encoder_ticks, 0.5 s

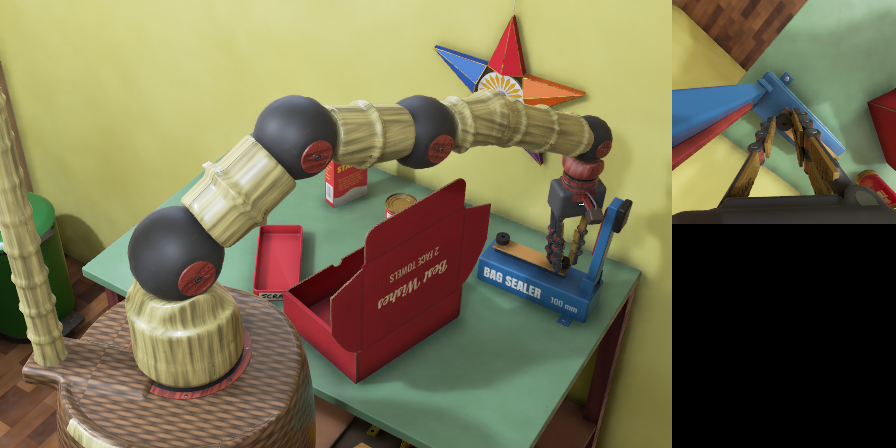R joints 42 59 39 20 1 61 -70, 622 -532 115, 0 1 -100, -47 88 1, 26. Torso joints 456. Base. Camera -898 -463 1425, 74 19 -64, 24 -97 -1
2529,2723,2494,2277,2056,2746,1248,26,456,0,0,2048

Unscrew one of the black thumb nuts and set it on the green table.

2528,2728,2477,2295,2056,2742,1781,35,456,0,0,2048
